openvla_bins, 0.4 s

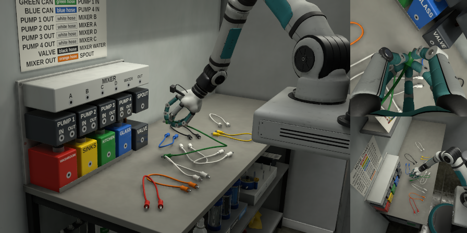R -13 18 1580, -63 70 33, 42 -4 91, 12, tips 0 -14 143, 20 -6 145, 7 11 142, -9 13 143, -15 -5 143. Base. Camera 641, 3 -96 -29

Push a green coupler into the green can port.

102 167 130 99 181 138 0 129 129 128 126 129 126 128 125 126 130 129 129 128 127 129 128 128 128
